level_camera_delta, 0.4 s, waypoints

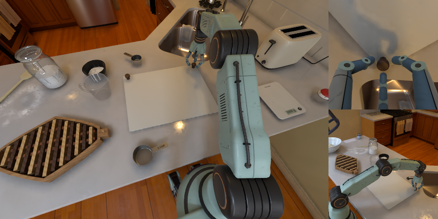R 190 556 679, 0 100 1, -63 -1 78, 44, tips 0 -30 147, 26 15 146, -26 15 147. Base. Camera 596, 0 86 52, 100 0 0

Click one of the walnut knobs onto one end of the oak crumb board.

R500500500500500500484t500511500i495496501m506497501 B500500500
